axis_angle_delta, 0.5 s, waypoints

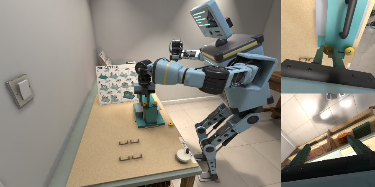R 383 -202 1041, 0 0 -100, 0 100 0, 110. L 602 353 983, 0 -1 -100, -99 -14 0, 25. Base. Camera 539 996 1359, 12 -89 -43, -99 -12 -3

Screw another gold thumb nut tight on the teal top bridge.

right position: 0.0 0.0 0.0
left position: -0.1 -0.1 -0.1; rotation: 0.00 -0.01 -1.00 67.6; gripper: 1.3
